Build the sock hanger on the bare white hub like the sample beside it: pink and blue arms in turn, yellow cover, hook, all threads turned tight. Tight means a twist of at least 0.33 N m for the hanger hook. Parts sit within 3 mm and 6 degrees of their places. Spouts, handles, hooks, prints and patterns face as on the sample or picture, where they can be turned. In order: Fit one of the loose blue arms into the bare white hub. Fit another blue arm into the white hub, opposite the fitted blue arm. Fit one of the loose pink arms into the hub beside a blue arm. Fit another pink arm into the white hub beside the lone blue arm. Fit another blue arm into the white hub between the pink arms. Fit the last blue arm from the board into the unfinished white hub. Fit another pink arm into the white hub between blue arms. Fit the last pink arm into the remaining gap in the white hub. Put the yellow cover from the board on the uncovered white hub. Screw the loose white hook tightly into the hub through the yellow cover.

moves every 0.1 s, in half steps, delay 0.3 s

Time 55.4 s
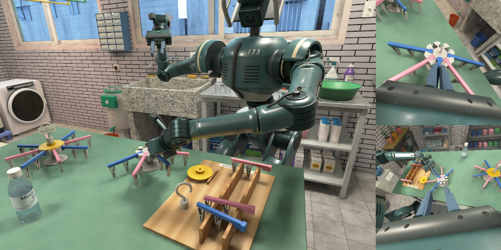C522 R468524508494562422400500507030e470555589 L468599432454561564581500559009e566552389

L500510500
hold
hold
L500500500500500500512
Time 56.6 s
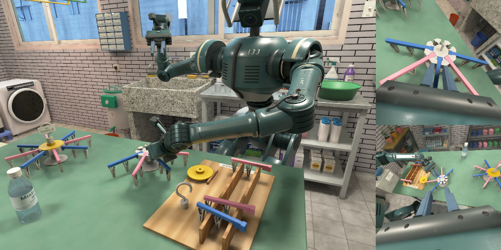C522 R468524508494562422400500507030e470555589 L468601432454561564581500558021e566553390

L544464435498492499500e555468468
L552470424496492498500
L559476416496490498500
L560482414497490496500
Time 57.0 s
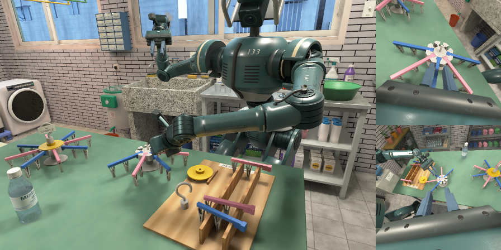C522 R468524508494562422400500507030e469555589 L471594427453561563580500560025e571549386

L560486414497492496500
L559488416497492496500
L560490414497490496500
L560492414497490496500
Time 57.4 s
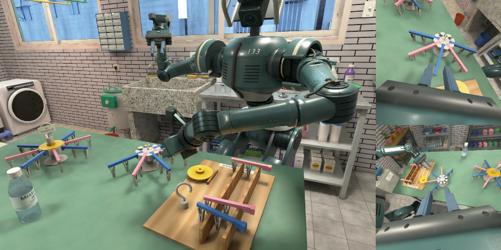C522 R468524508494562422400500507030e470555588 L483589410449563558576500566026e585544381

L560496414496492498500e548486494
L560498414496492498500
L560500414497490496500
L560502414497490496500
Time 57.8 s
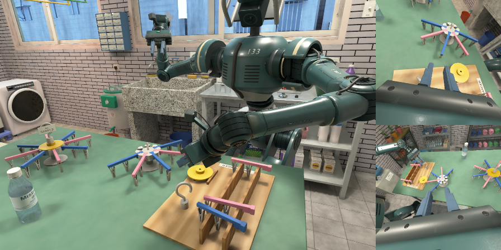C522 R468524508494562422400500507030e470555589 L496586392447566553571500570026e598542378

L560508414497490496500
L560512414497490496500
L557518419497492496500
L550524427497492496500
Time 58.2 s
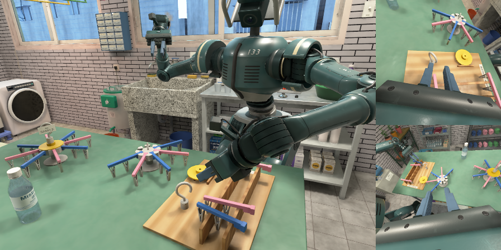C522 R468524508494562422400500507030e469555589 L510586372444568548566501576026e608541378

L535530451
L519530474498498499500
L506520492
hold
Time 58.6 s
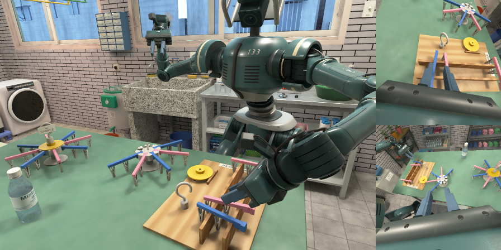C522 R468524508494562422400500507030e470555589 L520590357443570544561500579026e611542379

hold
L492512507
L485522510
L484530512
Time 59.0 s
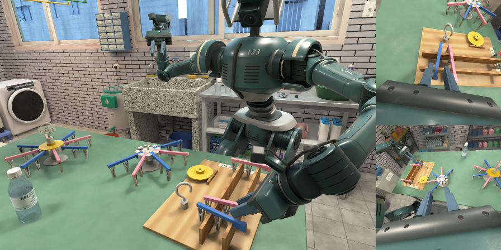C522 R468524508494562422400500507030e470555589 L523594354443570543560500580026e610543379

L489530508
L493528505
L496522503
L500512500
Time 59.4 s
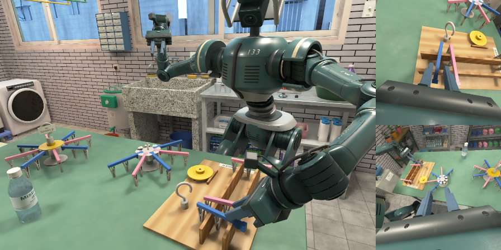C522 R468524508494562422400500507030e470555589 L520599356443570543560500580026e608546379

hold
hold
L500500500498500499474
hold
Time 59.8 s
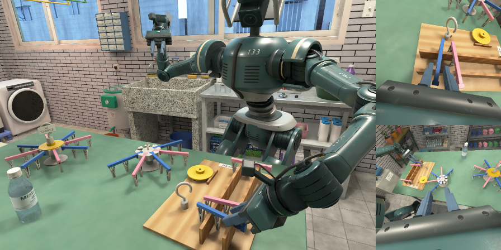C522 R468524508494562422400500507030e470555589 L520602356443570543560500580026e608547379

hold
hold
hold
hold
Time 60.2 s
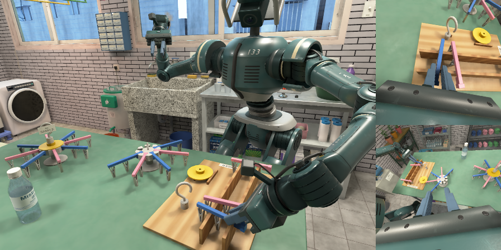C522 R468524508494562422400500507030e470555589 L520602356443571542560501580011e608547379

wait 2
L500480500e504484497
L500456500
L497424501
L494406508
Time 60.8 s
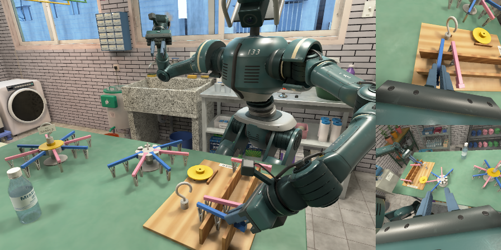C522 R468524508494562422400500507030e470555589 L520602356443571542560501580009e608547379

L482400525502502501500
L470406543502504501500
L457420559500506500500
L451430571500506500500
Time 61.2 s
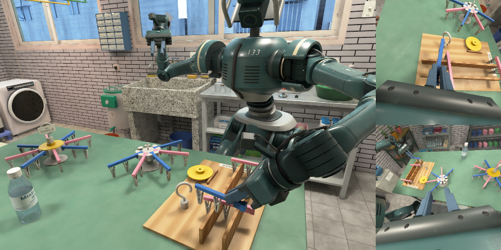C522 R468524508494562422400500507030e469555589 L518583358443571542561501580009e610539378

L446440580500506500500e476474498
L444450584500508500500e464472499
L440460586502508501500
L440468588502508501500
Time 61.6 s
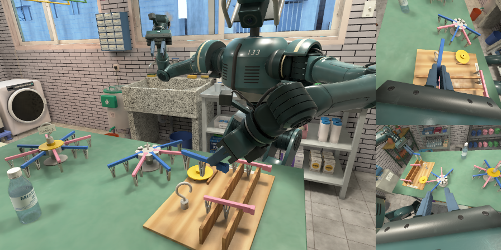C522 R468524508494562422400500507030e469555589 L509568372445571545564501577009e607533378

L439472590500508500500
L439480590500508500500
L438486591500508500500
L438492591502508501500e437486512
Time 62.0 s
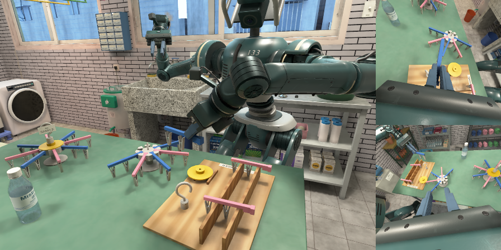C522 R468524508494562422400500507030e469555589 L497561388448571548568500573009e600530378

L437496593502508501500
L438502591500508500500
L438510591500508500500
L438514591499508502500
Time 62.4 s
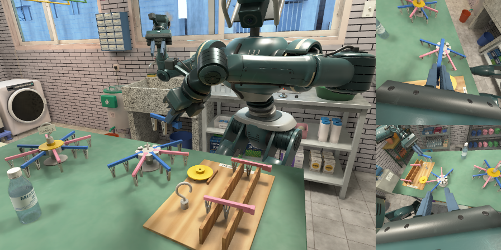C522 R468524508494562422400500507030e469555589 L484558408451571551572500569009e587527380

L438522591499508502500
L440530586500508500500e427508538
L443540585502508501500e427512543
L445548582502506501500
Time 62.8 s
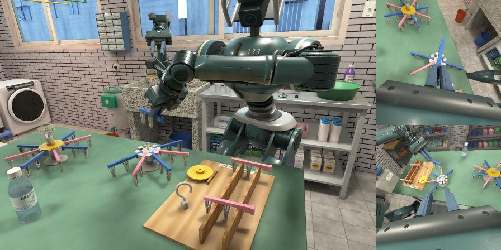C522 R468524508494562422400500507030e470555589 L471561427454571554576500565009e572527385

L451564576500506500500
L456574565499506502500
L469586545499504502500
L483590527
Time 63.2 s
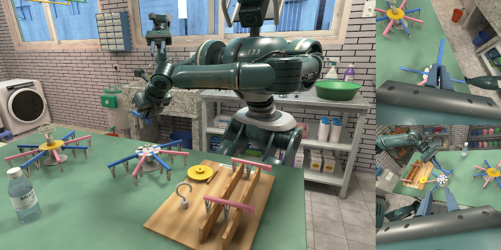C522 R468524508494562422400500507030e469555589 L457572447458571557580499560009e553531396

L493576510
L499554502
L501528498
hold
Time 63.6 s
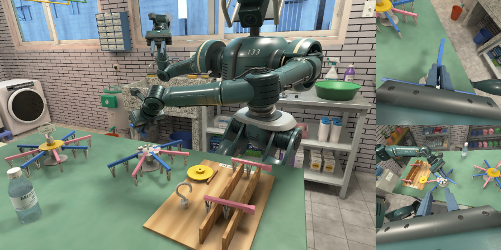C522 R468524508494562422400500507030e470555589 L453589453459571557581500558009e547542402

hold
hold
L499500502
L497504505
L496506507
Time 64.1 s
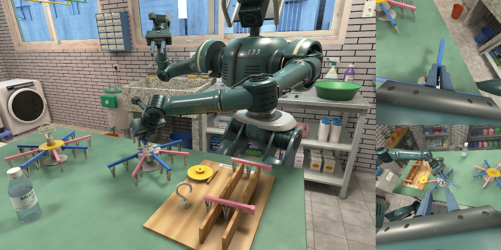C522 R468524508494562422400500507030e469555589 L453593453458571557581500559009e547544402

L496508507
L497508505
L497508505
L497508505
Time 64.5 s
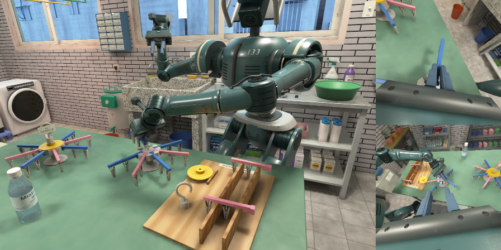C522 R468524508494562422400500507030e469555589 L452594454459571557581500559009e547544403

L494508506500502500500
L495508504
L498508504
L499510502
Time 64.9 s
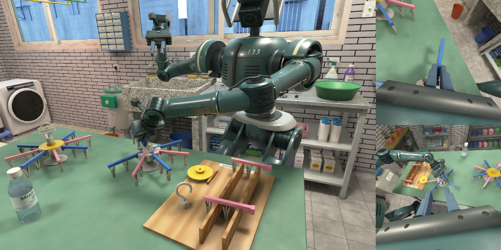C522 R468524508494562422400500507030e469555589 L451596455459571557581500558009e545545405

L500510500
L500510500
L500510500
L500510500
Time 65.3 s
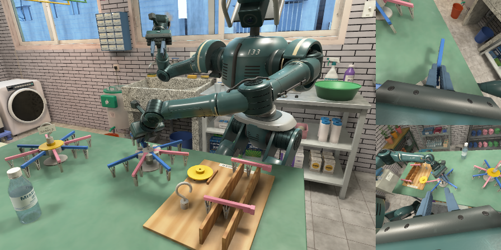C522 R468524508494562422400500507030e469555589 L451598456459571558582500558009e545546406

L500510500
L500510500
L502512501
hold
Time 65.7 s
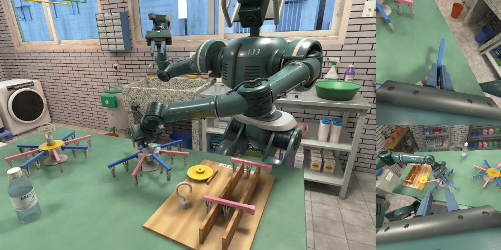C522 R468524508494562422400500507030e469555589 L451600456459571558581500558009e545548406

L500504500
hold
L500500500
hold
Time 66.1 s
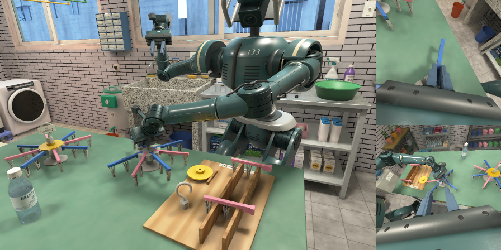C522 R468524508494562422400500507030e469555589 L451602456459571557582500558009e545549406

L500500500500500500512
hold
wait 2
L501490498
L503472499
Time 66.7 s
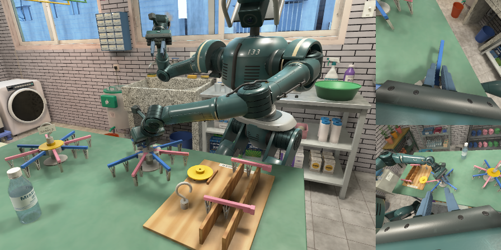C522 R468524508494562422400500507030e469555589 L451602456459571558582500558021e545549406

L518460492498498499500
L544460481496494498500
L570466467496490495505
L588472458494488494500e572438432
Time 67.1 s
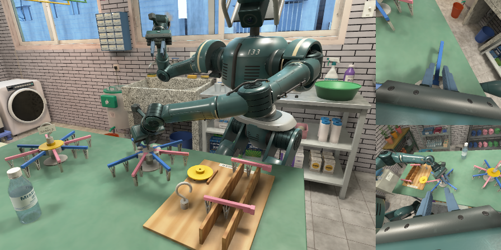C522 R468524508494562422400500507030e469555589 L451599456459571558582500558021e545548406

L599478455492488494500
L602482457493488492500
L603484455493488492500
L602488453493488492500
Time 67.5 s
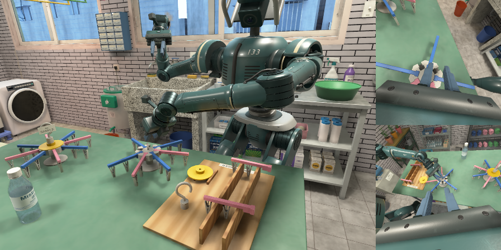C522 R468524508494562422400500507030e469555589 L467591449457574551577501564026e560534391

L601490454493488492500
L603494455493488492500e593464475
L603494455493488492500e596468481
L604496454493488492500
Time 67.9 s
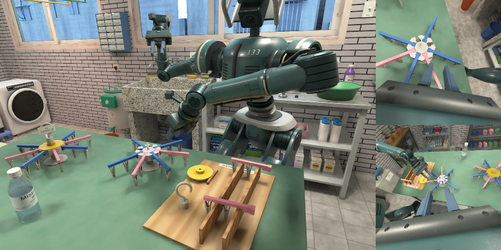C522 R468524508494562422400500507030e469555589 L485588441456578544571500570026e574526384

L604500454494488490500
L604500454492488489500
L604502454492488489500
L604504454493488492500
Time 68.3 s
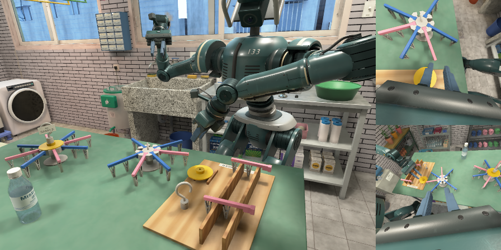C522 R468524508494562422400500507030e469555589 L507587432457582536565501576026e595520380

L604506454493488492500e623524525
L604510454494488490500e622532535
L600514456494488490500e617548544
L598520457494488490500e610558554
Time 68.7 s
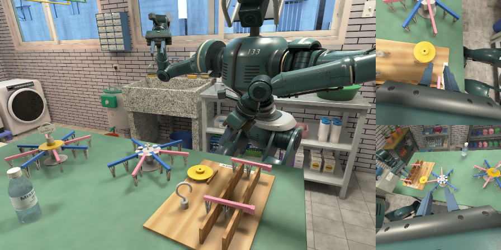C522 R468524508494562422400500507030e469555589 L532587421459587528556501583026e626524382

L581528464496490491500
L551534477497494494500
L524528488
L510516494
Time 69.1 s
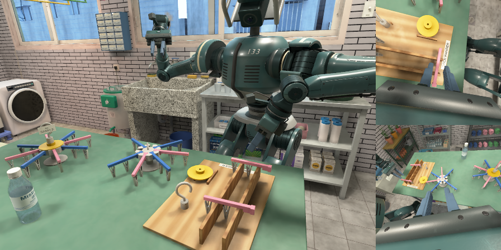C522 R468524508494562422400500507030e469555589 L550590413461590521549501587026e645532390

hold
hold
hold
L491510504
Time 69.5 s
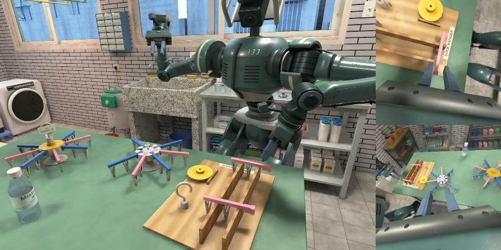C522 R468524508494562422400500507030e469555589 L557595410463591519547501588026e652536395

L485522508497500501500
L485530508
L488530505
L494526503
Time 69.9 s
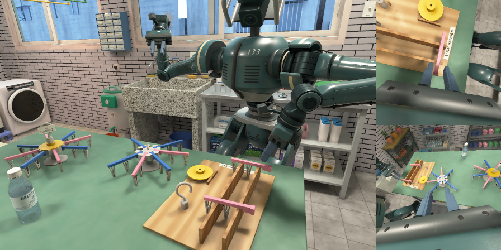C522 R468524508494562422400500507030e469555589 L556597411463591519547501588026e651535394

L497520501
L500512500
hold
hold
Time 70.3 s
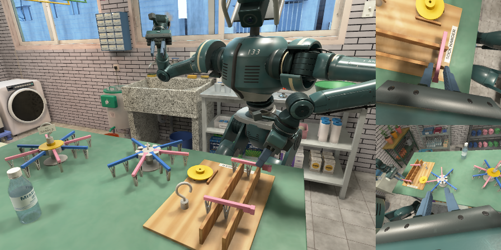C522 R468524508494562422400500507030e469555589 L554602412463591518547502588026e646534391

L500500500499500502474
hold
hold
hold
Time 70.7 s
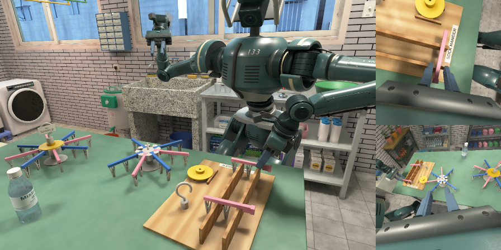C522 R468524508494562422400500507030e469555589 L554603411463591517547502588021e646534391

hold
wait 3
L500480500
L500458500
L497440501500502500500
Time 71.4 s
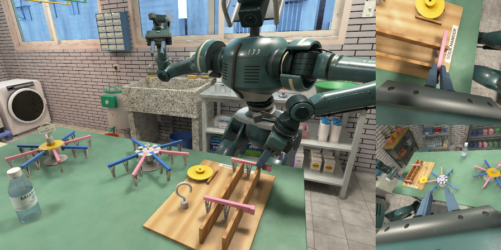C522 R468524508494562422400500507030e469555589 L554604412462591517547503588009e646534391

L489436503500504500500
L467444514501512498500
L442456528501522498500
L418468538500532500500
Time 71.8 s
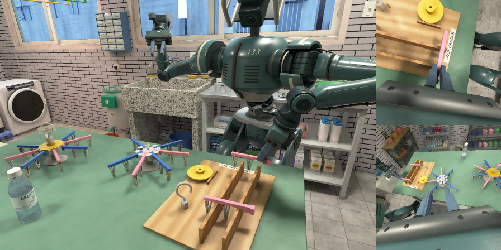C522 R468524508494562422400500507030e469555589 L554596412462591517548503588009e648534392

L408474544500536500500
L405480547502536501500
L405484547502536501500
L405486547502538501500
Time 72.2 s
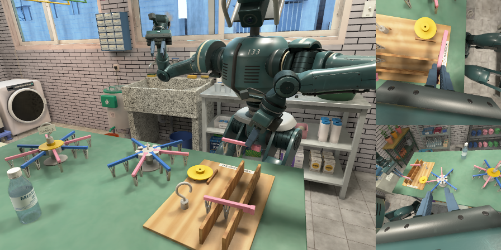C522 R468524508494562422400500507030e469555589 L543586417466591523560502580009e633527384

L402488548500538500500
L403492546500538500500
L403494546500538500500e377498523
L403496546501538503500e380502534
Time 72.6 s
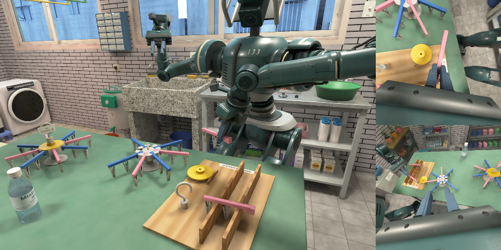C522 R468524508494562422400500507030e469555589 L520582428476591533581501558009e597520379

L403498546501536503500
L403500546500536500500
L403502546500536500500
L404506544500538500500
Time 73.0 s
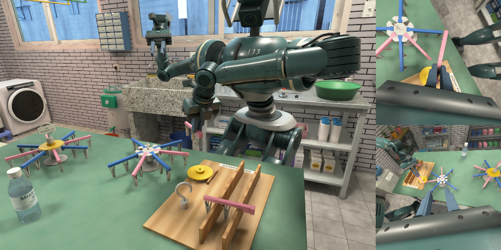C522 R468524508494562422400500507030e469555589 L500581438485591538594501533009e572521386

L405508542500538500500
L408512541499534502500
L414518538499532502500
L435530529499524502500
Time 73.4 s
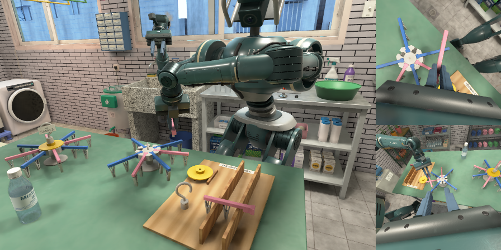C522 R468524508494562422400500507030e469555589 L482581446496591541599500510009e554525396

L458542516499516502500
L479548505
L493546501
L498530499500500500500
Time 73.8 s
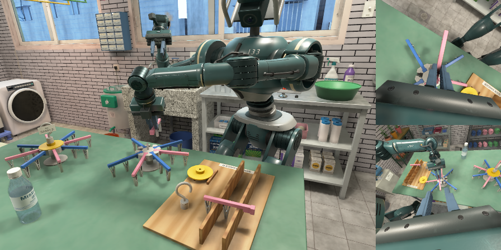C522 R468524508494562422400500507030e469555589 L464586455506591541599500485009e534533421

hold
hold
hold
L500502500
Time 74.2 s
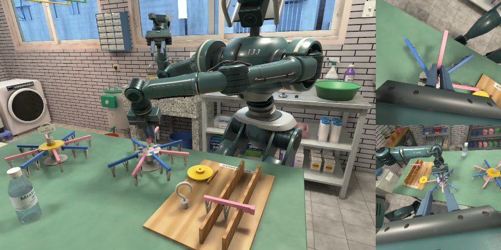C522 R468524508494562422400500507030e469555589 L462594455507591541599500484009e533537423

L501504503
L502506505
L502508508
L502508508
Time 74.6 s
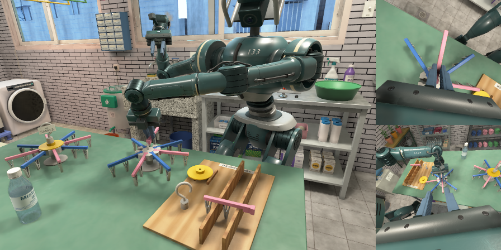C522 R468524508494562422400500507030e469555589 L462594455507591541599500484009e533537423

L501508507
L502508505
L502508508
L502508505
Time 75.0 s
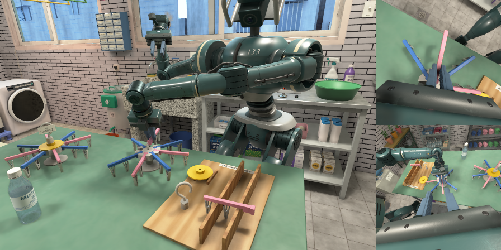C522 R468524508494562422400500507030e469555589 L462596457507591541599500484009e533538423

L500508504
L501510503
L502510501
L500512500
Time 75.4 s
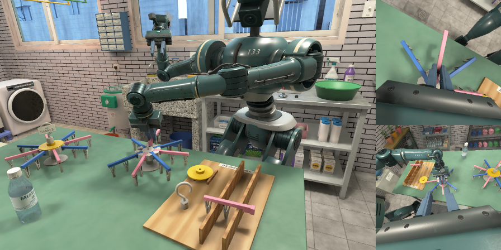C522 R468524508494562422400500507030e469555589 L463597458507591541599500484009e533539423

L500512500
L500510500
L501510498
L500510500
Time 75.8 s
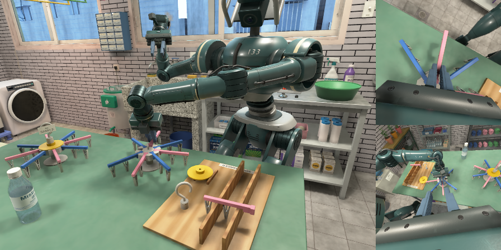C522 R468524508494562422400500507030e469555589 L463600458507591541599500484009e533540424

L500510500
L500508500
L500506500
hold
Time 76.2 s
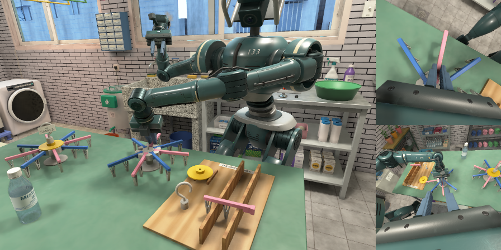C522 R468524508494562422400500507030e469555589 L463602458507591541599500484009e533541424

hold
L500502500500500500512
hold
hold
hold
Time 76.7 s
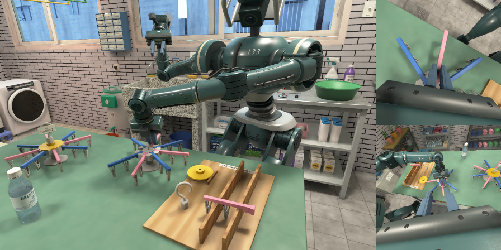C522 R468524508494562422400500507030e469555589 L463603458507591541599500484009e533542424

L500492500
L501476498
L508462489500494500500
L526458464503484499500e534468432
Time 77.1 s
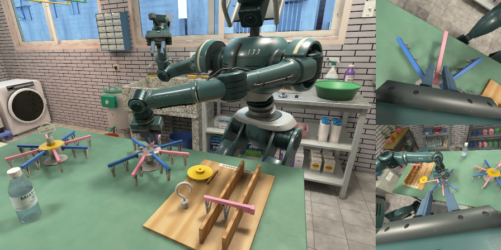C522 R468524508494562422400500507030e469555589 L463603458507591541599500484021e533542424

L543462441507476499505e556464403
L558468425510470498500e576474391
L564474418510464498500e590482394
L566480415509464500500
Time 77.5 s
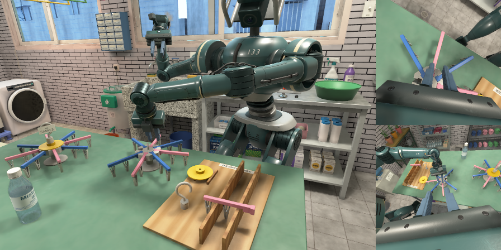C522 R468524508494562422400500507030e469555589 L466595453503591542600500491021e536537417

L565484412509464500500
L564486414511464501500
L565488412511462501500
L565490412510464503500
